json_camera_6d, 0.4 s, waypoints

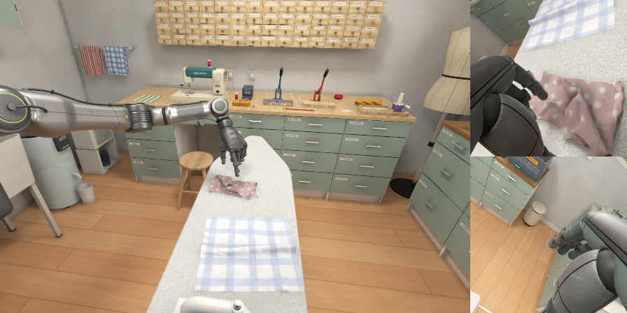R 52 -187 136, -1 88 48, 99 8 -11, 114, tips 18 -13 147, 25 124 148, 5 125 149, -15 125 145, -33 123 122. L -20 44 1004, -1 88 48, -53 -41 74, 64, tips 18 0 148, 18 -111 149, 8 -52 88, -12 -48 79, -26 -47 71. Camera 1469, 1 -88 -48
{"right": {"position": [0.052, -0.187, 0.136], "rotation": [0.136, -0.475, 0.870, 0.991, 0.076, -0.113], "gripper": 0.114, "thumb": [0.018, -0.013, 0.147], "index": [0.025, 0.124, 0.148], "middle": [0.005, 0.125, 0.149], "ring": [-0.015, 0.125, 0.145], "little": [-0.033, 0.123, 0.122]}, "left": {"position": [-0.020, 0.044, 1.004], "rotation": [-0.849, 0.244, -0.469, -0.528, -0.412, 0.743], "gripper": 0.064, "thumb": [0.018, 0.000, 0.148], "index": [0.018, -0.111, 0.149], "middle": [0.008, -0.052, 0.088], "ring": [-0.012, -0.048, 0.079], "little": [-0.026, -0.047, 0.071]}}

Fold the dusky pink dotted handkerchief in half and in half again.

{"right": {"position": [0.053, -0.187, 0.136], "rotation": [0.136, -0.476, 0.869, 0.991, 0.075, -0.114], "gripper": 0.114, "thumb": [0.018, -0.013, 0.147], "index": [0.025, 0.124, 0.148], "middle": [0.005, 0.125, 0.149], "ring": [-0.015, 0.125, 0.145], "little": [-0.033, 0.123, 0.122]}, "left": {"position": [-0.022, 0.048, 1.006], "rotation": [-0.864, 0.230, -0.448, -0.504, -0.418, 0.756], "gripper": 0.040, "thumb": [0.017, -0.017, 0.148], "index": [0.017, -0.095, 0.149], "middle": [0.008, -0.052, 0.088], "ring": [-0.012, -0.048, 0.079], "little": [-0.025, -0.047, 0.072]}}
